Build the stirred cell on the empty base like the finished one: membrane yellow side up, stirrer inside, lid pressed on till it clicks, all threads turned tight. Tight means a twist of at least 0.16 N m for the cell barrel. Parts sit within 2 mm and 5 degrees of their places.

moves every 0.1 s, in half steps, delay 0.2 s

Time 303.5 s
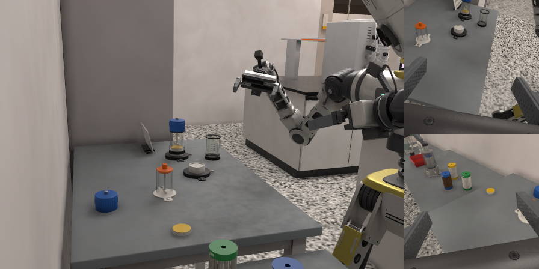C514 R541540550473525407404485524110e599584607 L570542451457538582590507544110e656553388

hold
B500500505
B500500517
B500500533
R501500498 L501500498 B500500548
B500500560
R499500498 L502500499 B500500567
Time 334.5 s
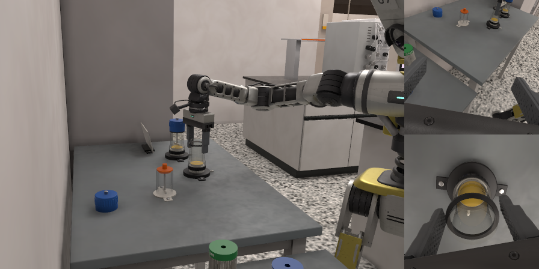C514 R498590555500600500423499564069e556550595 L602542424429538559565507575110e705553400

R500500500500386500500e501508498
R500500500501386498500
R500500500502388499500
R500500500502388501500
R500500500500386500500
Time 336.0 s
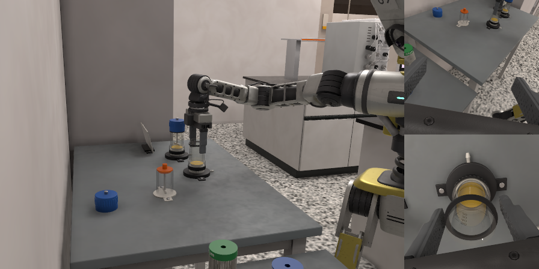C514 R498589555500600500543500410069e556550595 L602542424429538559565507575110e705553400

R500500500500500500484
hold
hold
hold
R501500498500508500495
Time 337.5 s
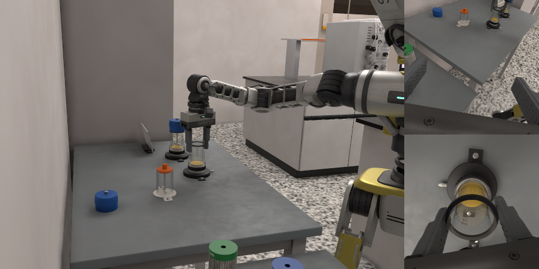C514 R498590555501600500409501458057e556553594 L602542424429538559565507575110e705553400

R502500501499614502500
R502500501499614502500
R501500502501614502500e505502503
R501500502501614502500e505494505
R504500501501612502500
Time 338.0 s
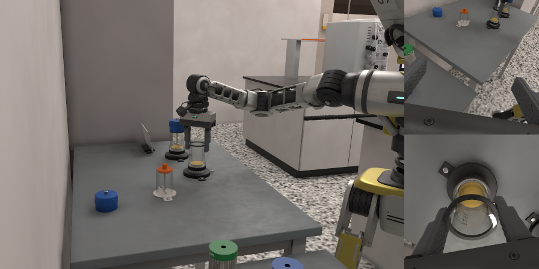C514 R498590555501600499418501558058e556555593 L601542424429538559565507575110e705553400

R504500501501612502500
R504500501502614501500e501500502
R504500501500614500500e502490507
R504500501501614498500
R504500499501614498500
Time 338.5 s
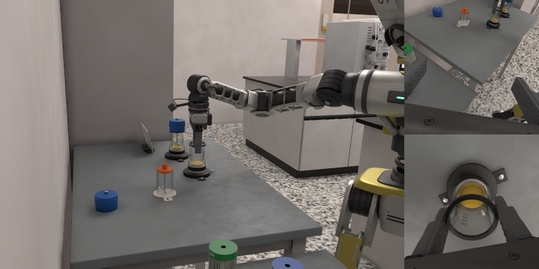C514 R497590555499600500509501600057e556555593 L601542424429538559565507575110e705553400

R504500499500614500500e502502501
R504500499500612500500e503492505
R504500499500612500500
R504500499498614499500
R502500499498614499500e502502501
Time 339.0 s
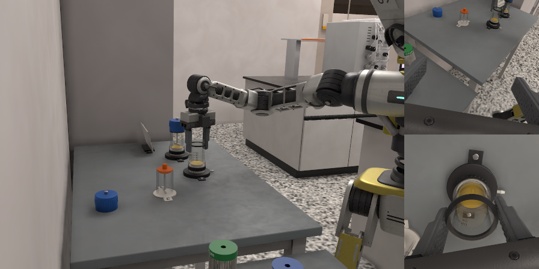C514 R497590556500600500590500543057e556555593 L601542424429538559565507575110e705553400

R502500499500614500500e501492504
R502500499500612500500
R502500499499606502500
R502500499499568502500
hold
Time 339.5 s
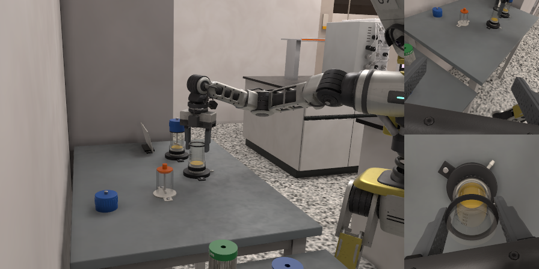C514 R498590556500600500583500445057e556556593 L601542424429538559565507575110e705553400

hold
hold
R501500498500500500512
hold
hold
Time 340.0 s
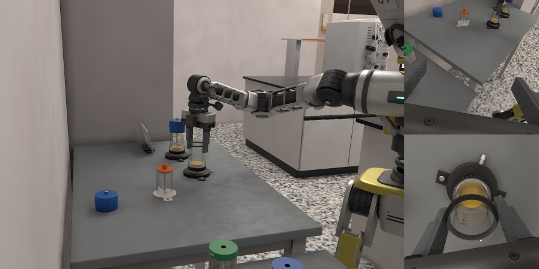C514 R498590555500600500576500435070e556557592 L602542424429538559565507575110e705553400

hold
R500500500502474501500
R500500500502430501500
R500500500500398500500e502484509
R500500500500388500500
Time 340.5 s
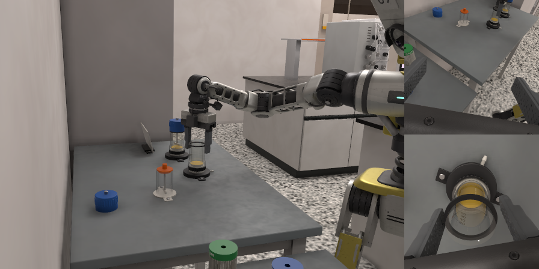C514 R498590555500600500589500455069e556556593 L602542424429538559565507575110e705553400

R500500500500386500500
R500498500500386500500
R500500500502388499500
R500500500502388501500
R500500500500386500500
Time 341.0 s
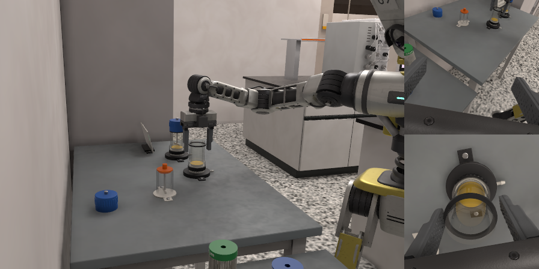C514 R498590555500600500584500554069e556553594 L602542424429538559565507575110e705553400

R500500500500386500500e504486507
R500500500500386500500
R500500500501386498500
R500500500500388500500
R500500500502388501500e501508498
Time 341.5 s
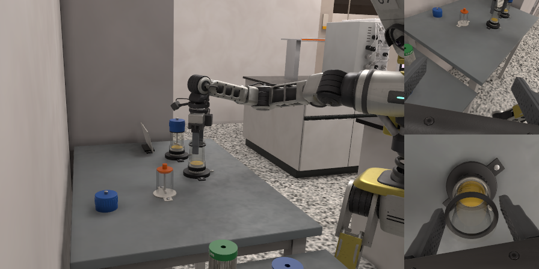C514 R498590555500600500496500600069e556550595 L602542424429538559565507575110e705553400

R500500500502386501500
R500500500500386500500
R500500500501386498500
R500500500501386498500
R500500500500388500500e501506498
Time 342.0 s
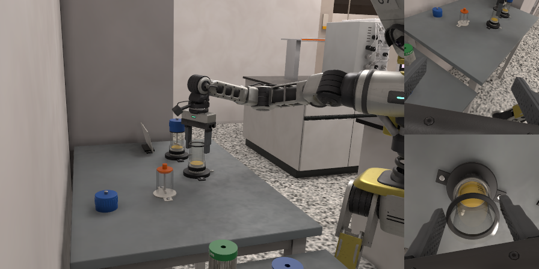C514 R498590555500600500412500547069e556550595 L602542424429538559565507575110e705553400

R500500500500388500500
R500500500500386500500
R500500500500386500500
R500500500500386500500
R500500500502386501500e502504501
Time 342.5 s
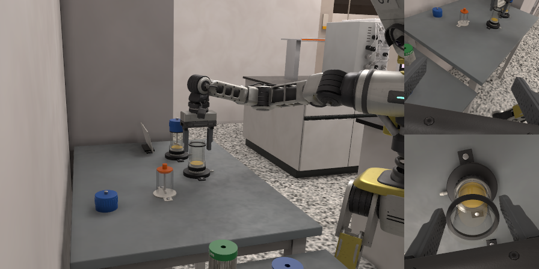C514 R498590555500600500415500447069e556550595 L602542424429538559565507575110e705553400

R500500500502388501500
R500500500501388498500
R500500500501386498500
R500500500500386500500
R500500500500412500500
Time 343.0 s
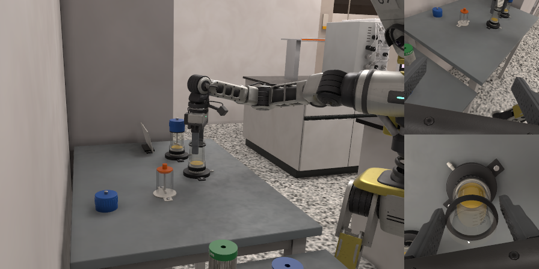C514 R498590555500600500503500400069e556550595 L602542424429538559565507575110e705553400

R500500500500456500500
hold
hold
R500500500500500500484
hold
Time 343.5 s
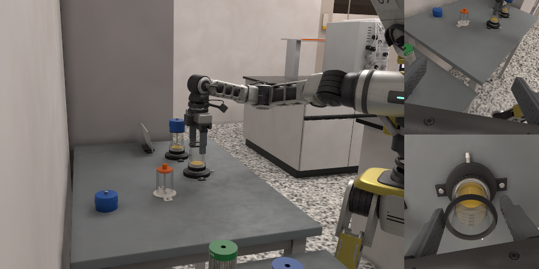C514 R498590555500600500542500409069e556550595 L602542424429538559565507575110e705553400

hold
hold
R502500499500508500500
R502500501500544500495
R502500501500584500500
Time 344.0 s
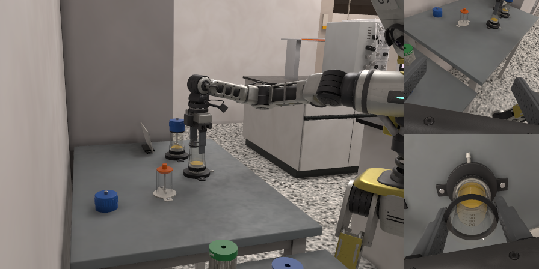C514 R498590556499600500540500408058e556550595 L602542424429538559565507575110e705553400

R501500498500604500500
R500500500500606500500
R500500500500608500500
R502500501500608500500
R502500501499608502500
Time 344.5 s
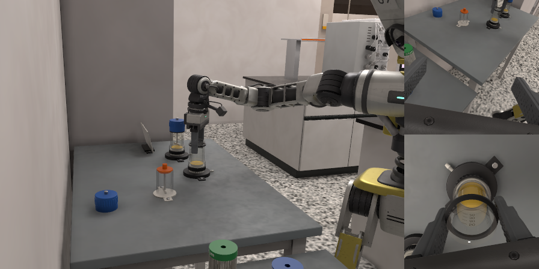C514 R498590555500600500455500411058e556552594 L602542424429538559565507575110e705553400

R502500501499606502500
R502500501498606501500
R502500501498608501500
R502500501499608502500e501506498
R502500501499606502500
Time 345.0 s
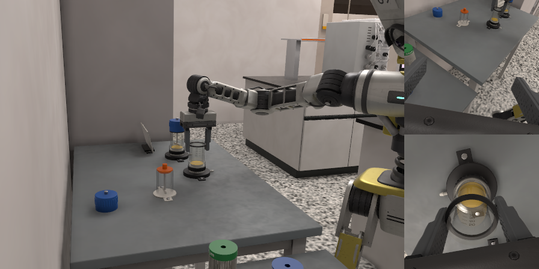C514 R498590555500600500401500488058e556555593 L601542424429538559565507575110e705553400

R502500501499606502500
R502500501499608502500e503498503
R502500501499608502500
R504500501501606502500
R504500501502606501500e502508499
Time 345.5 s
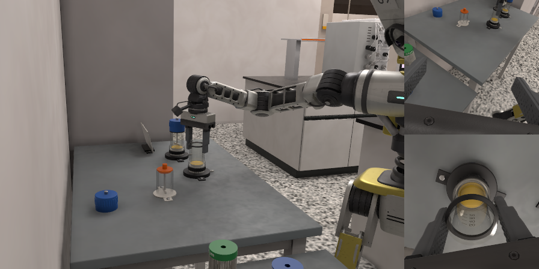C514 R497590555500600499435501576058e556555593 L601542424429538559565507575110e705553400

R504500501500608500500e501494504
R504500501500608500500
R504500501500606500500e500498500
R504500499500606500500
R504500499500608500500
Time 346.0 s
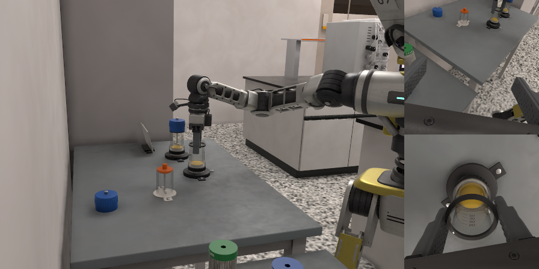C514 R497590556499600500527500596058e556556593 L601542424429538559565507575110e705553400

R504500499498608499500e501494504
R502500501498602499500
R502500501500566500500
R501500502500528500500
R501500502500508500500
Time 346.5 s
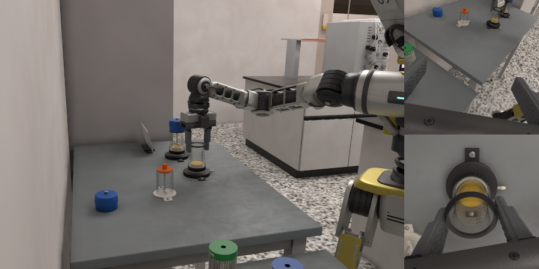C514 R498590555499600500590501544058e556556593 L602542424429538559565507575110e705553400

hold
hold
R501500502500500500517
hold
hold
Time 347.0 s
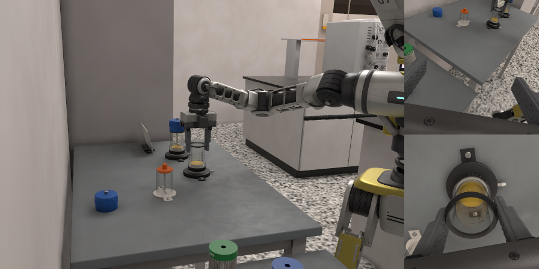C514 R498590555499600500591501541072e556556593 L602542424429538559565507575110e705553400

hold
R500496500
R500476500
R501456498
R498446493503490505500
R493448486506480510500
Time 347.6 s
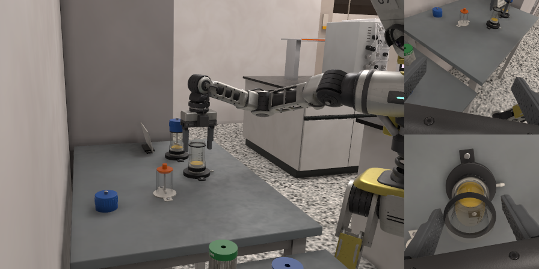C514 R498587555499600500591501541074e555555593 L602542424429538559565507575110e705553400

R490460475509472513500
R488474466511468515500
R488486460510468517500
R488490458508468517500
R486492457508468517500
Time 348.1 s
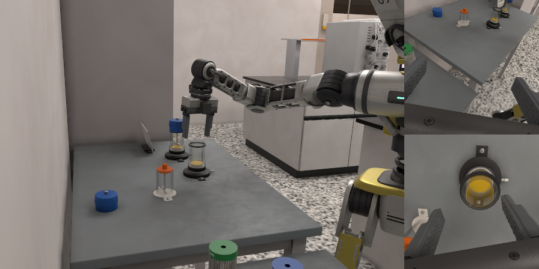C514 R496576549488599505580506560074e551550591 L602542424429538559565507575110e705553400

R484494457509468515500
R484496457509468515500
R487498455508466517500
R485498455508466517500
R485500455508468517500
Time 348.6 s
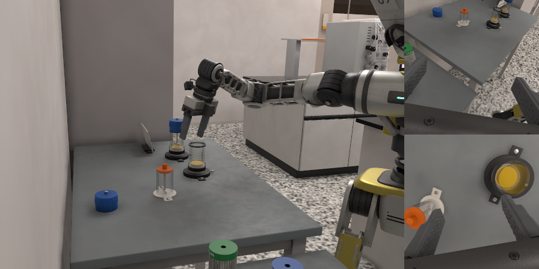C514 R492575538472596507557510581074e547546588 L602542424429538559565507575110e705553400

R485502455508468517500
R485504455510468517500
R482504456510468517500
R482504456508468517500
R482506456508468517500
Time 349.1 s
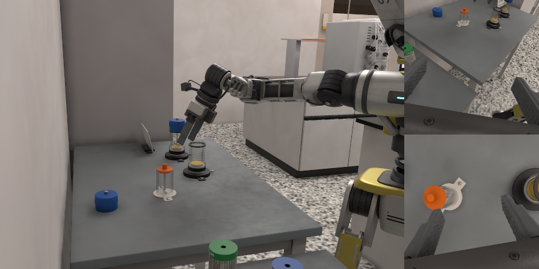C514 R488575526455589505528509595074e544542585 L602542424429538559565507575110e705553400

R480510458508468517500
R478514459509468515500
R478516465509470515500
R481516477505476512500
R487514488504484509500
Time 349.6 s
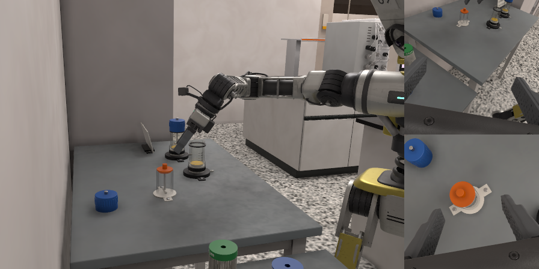C514 R482578514443582496498503600074e541538583 L602542424429538559565507575110e705553400

R493508496501492504500
R498502499499496502500
hold
R500498500500500500500
hold
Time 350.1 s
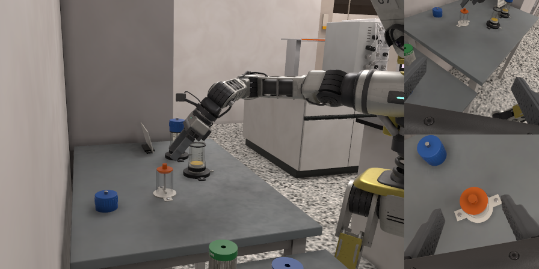C514 R480580512439579492487500599074e541539583 L602542424429538559565507575110e705553400

hold
R492512500500500500468
R482522497
R476532498
R474534497
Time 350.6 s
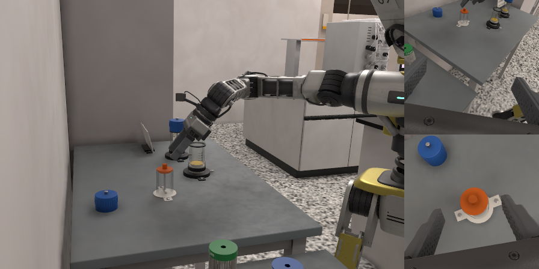C514 R479582512439579492487500599054e540538582 L602542424428538559565507575110e705553400

R478530498
R482520497
R490512499
hold
hold
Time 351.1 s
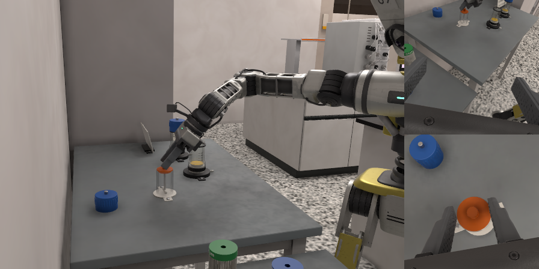C514 R473589511439579492487500599042e538535579 L602542424429538559565507575110e705553400

hold
R500500500500500500468
hold
hold
hold
R500488500
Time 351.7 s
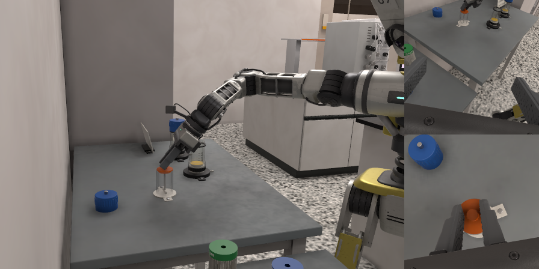C514 R473589511439579492487500599013e538535579 L602542424429538559565507575110e705553400

R500468500
R500448500
R500436500
R503430503500504500500
R506426510500508500500
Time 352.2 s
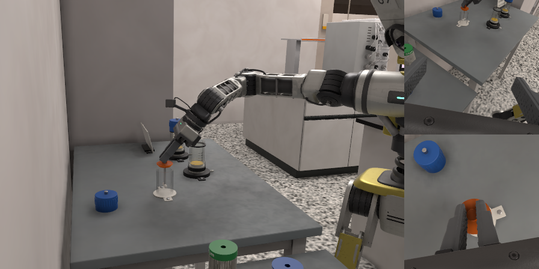C514 R473581511439579492487500599013e539536580 L602542424429538559565507575110e705553400

R513428530500516500500
R528438561500528500500
R541450583500536500500
R544462592500538500500
R548470595500538500500
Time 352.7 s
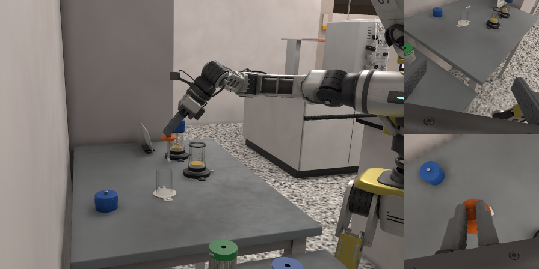C514 R477563520438579501502500600013e542540583 L602542424429538559565507575110e705553400

R549478597502540501500
R548484595502538499500e529532522
R543492588501534498500e536516530
R540500578500530500500e543498540
R530510559502526501500e535490534
